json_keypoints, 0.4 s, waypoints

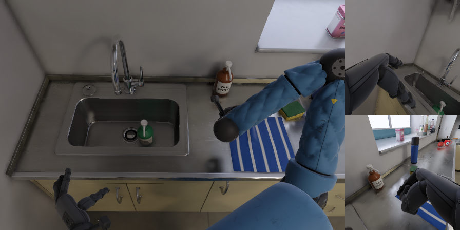R 418 -409 173, 57 -29 -77, -44 -90 1, 0, tips 23 44 81, 23 47 124, 6 44 75, -13 40 67. L 539 107 201, 49 -70 -52, -87 -43 -24, 96, tips 17 13 122, 29 -106 123, 6 -107 125, -18 -107 121. Camera 204 120 891, 39 -42 -82, -71 -70 3
{"right": {"points": [349.7, -374.6, 265.7, 422.1, -400.0, 172.9, 413.3, -417.9, 173.1], "thumb": [23.5, 44.1, 80.8], "index": [23.5, 46.9, 123.6], "middle": [5.6, 44.0, 75.1], "ring": [-13.1, 40.1, 66.7]}, "left": {"points": [479.7, 190.8, 263.5, 488.5, 82.0, 187.1, 589.2, 132.4, 214.9], "thumb": [16.8, 12.6, 122.0], "index": [29.1, -106.0, 123.5], "middle": [5.6, -106.9, 124.6], "ring": [-18.0, -107.0, 121.0]}}

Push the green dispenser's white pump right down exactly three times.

{"right": {"points": [375.8, -374.5, 179.6, 441.1, -400.1, 81.7, 432.3, -418.0, 82.6], "thumb": [23.6, 43.9, 80.8], "index": [23.6, 46.7, 124.2], "middle": [5.6, 44.0, 74.9], "ring": [-13.0, 40.2, 66.5]}, "left": {"points": [500.2, 190.8, 175.2, 504.3, 81.6, 98.9, 606.5, 132.1, 120.2]}}
